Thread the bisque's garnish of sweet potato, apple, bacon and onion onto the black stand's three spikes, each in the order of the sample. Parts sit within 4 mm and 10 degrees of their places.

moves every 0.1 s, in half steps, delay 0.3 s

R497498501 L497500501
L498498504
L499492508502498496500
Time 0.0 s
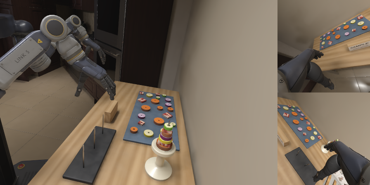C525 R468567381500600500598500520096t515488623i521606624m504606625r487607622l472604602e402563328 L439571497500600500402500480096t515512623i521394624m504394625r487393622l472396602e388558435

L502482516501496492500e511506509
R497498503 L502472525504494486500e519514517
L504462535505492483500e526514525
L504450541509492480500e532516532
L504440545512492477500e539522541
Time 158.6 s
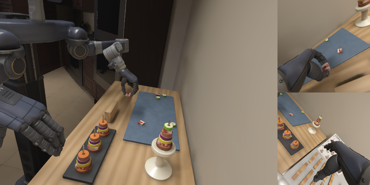C525 R450567315500600500598500517096t515488623i521606624m504606625r487607622l472604602e373569324 L496599454500600500401500512023t515474625i524435626m507435626r490458556l478458551e477548540

L463490396e528488374
L463492396498502499500e515496378
L465492397e503496381
L465494397e494496386
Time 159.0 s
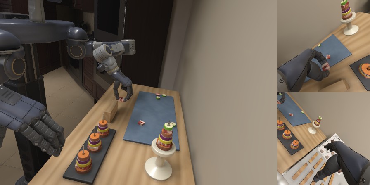C525 R450567315500600501598500517096t515488623i521606624m504606625r487607622l472604602e373569324 L489596432500600500401500513023t515474625i524435626m507435626r490458556l478458551e488545513

L464496399500502500500e484498388
L462498398e477502394
L465498397498502499500e468502396
L465498397498502499500e461504401
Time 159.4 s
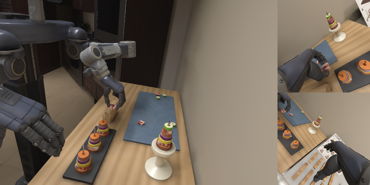C525 R450567315500600501598500517096t515488623i521606624m504606625r487607622l472604602e373569324 L481594408500600500401500513023t515474625i524435626m507435626r490458556l478458551e489544486

L464498399e453504405
L464500399498502499500e445504408
L466500399e438504413
L467502407
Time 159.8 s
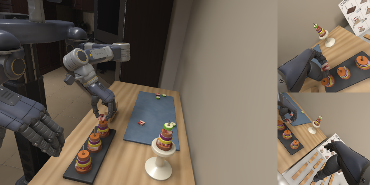C525 R450567315500600501598500517096t515488623i521606624m504606625r487607622l472604602e373569324 L473594385500600501401500514023t515474625i524435626m507435626r490458556l478458551e482544463

L471506417497502501500
L480512443
L489516466
L497510488
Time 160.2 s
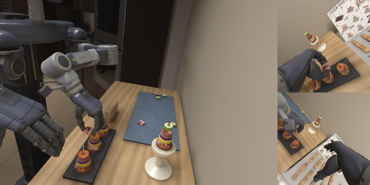C525 R450567315500600501598500517096t515488623i521606624m504606625r487607622l472604602e373569324 L466595364500600500401500515023t515474625i524435626m507435626r490458556l478458551e468545444

hold
hold
hold
hold
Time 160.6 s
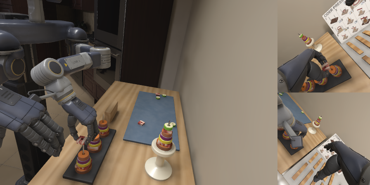C525 R450567315500600501598500517096t515488623i521606624m504606625r487607622l472604602e373569324 L464597357499600500401499516023t515474625i524435626m507435626r490458556l478458551e461547437

hold
Lt502491498m499505498r500499500
L498500505
hold
hold
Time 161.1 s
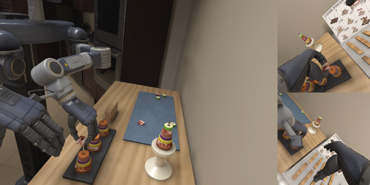C525 R450567315500600501598500517096t515488623i521606624m504606625r487607622l472604602e373569324 L464598357499600500401500516023t515474625i524435626m507435626r490458556l478458551e461548437

hold
L501504503
L504510502501500498500
L504518502
L501524503
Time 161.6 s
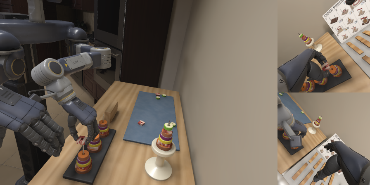C525 R450567315500600501598500517096t515488623i521606624m504606625r487607622l472604602e373569324 L464598357499600500401500516023t516474625i524435626m506435625r490457556l478458551e461548437

L498528504e500510500
L498530504
L498534504t499491498
L498536504
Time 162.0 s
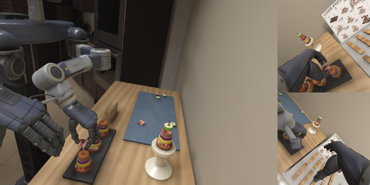C525 R450567315500600501598500517096t515488623i521606624m504606625r487607622l472604602e373569324 L465602357500600500401500516023t516474625i524435626m506435625r490457556l478458551e461550437

L499526502
L498514504
hold
hold
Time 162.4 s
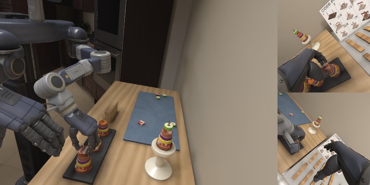C525 R450567315500600501598500517096t515488623i521606624m504606625r487607622l472604602e373569324 L465609357500600500401500516023t516474625i524435626m506435626r490457556l478458551e461553437

hold
L499500502t500495499i499502499m500502499
Lt499500500i500501500m500501500
Lt500502500i500498500m500499500
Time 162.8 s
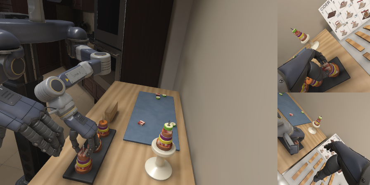C525 R450567315500600501598500517096t515488623i521606624m504606625r487607622l472604602e373569324 L465611357500600500401500516023t515474625i524435626m506435626r490457556l478458551e462554437

L498496504t500503500i500497500m500497500
L498484504t500503500i500496500m500496500
L498468504t500505500i500493500m500493500r500501502l500501501
L498448504t500503500i500495500r500503503l500500503
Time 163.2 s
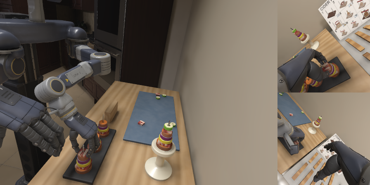C525 R450567315500600501598500517096t515488623i521606624m504606625r487607622l472604602e373569324 L465612357500600500401500516027t515476625i524434626m506434626r490457556l478458551e461554437

L501436507t500501500r500502506l500501504e499462502
L515432526500504500500r500501504
L533438550500508500500r500500503l501502505
L549462572499510502500r500500502l501502503
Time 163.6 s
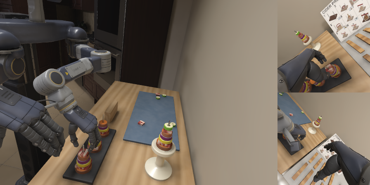C525 R450567315500600501598500517096t515488623i521606624m504606625r487607622l472604602e373569324 L465603357500600500401500516038t515480625i524427626m506427626r490459558l478459553e462552437

L556486586499512502500r500500502l501501503e573492587
L558500591500514500500r500500502e567492596
L559506590501514498500r500500502l500500502e557498598
L559510590502516501500r500500502l500500501e549508601
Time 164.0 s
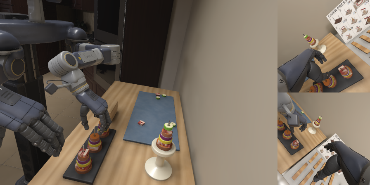C525 R450567315500600501598500517096t515488623i521606624m504606625r487607622l472604602e373569324 L474593371500600499403500523037t515479625i524427626m506427626r490460563l479461558e475544452

L559510590502516501500e542506608
L559516590500516500500r500500501e533510613
L559520590500516500500e523514611
L558524587500516500500e513516609
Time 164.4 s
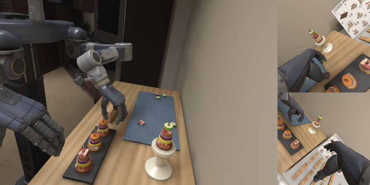C525 R450567315500600501598500517096t515488623i521606624m504606625r487607622l472604602e373569324 L486595387500600500406500533037t515479625i524427626m506427626r490460565l478461560e485544469

L558526587500516500500
L556530586500516500500
L554534585500516500500e488528600
L555540584500514500500e482524590
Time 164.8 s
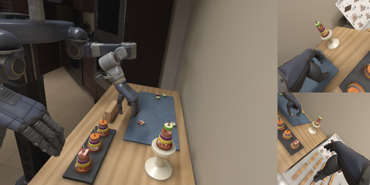C525 R450567315500600501598500517096t515488623i521606624m504606625r487607622l472604602e373569324 L499600406500600500410500544037t515479625i524427626m506427626r490460566l478461560e490547493

L554546581500514500500e478526584
L545552571500512500500
L537552556500508500500
L521546536500506500500
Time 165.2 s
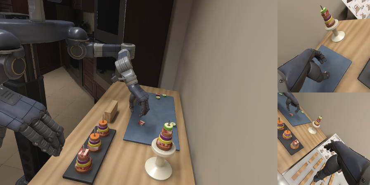C525 R450567315500600501598500517096t515488623i521606624m504606625r487607622l472604602e373569324 L512608424500600500416500554037t515479625i524427626m506427626r490460566l478461560e488552516

L510534517
L501518507
hold
L497500501
